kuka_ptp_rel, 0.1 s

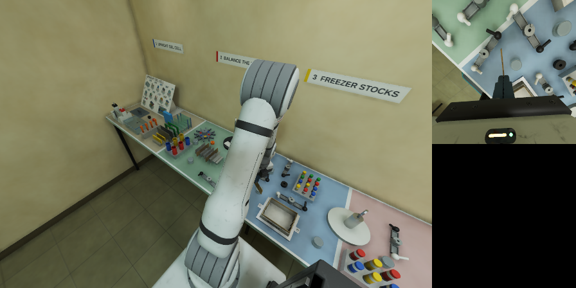R joints 80 28 126 1 26 -50, 133 -410 908, 0 0 -100, -52 -86 -1, 0. Torso joints 542. Base. Camera -23 86 1580, 48 -57 -67, -76 -64 0

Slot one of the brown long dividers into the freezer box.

PTP_REL {A1 2.90, A2 -0.41, A3 0.94, A4 -0.47, A5 -0.37, A6 -6.67}
GRIP(0.3)
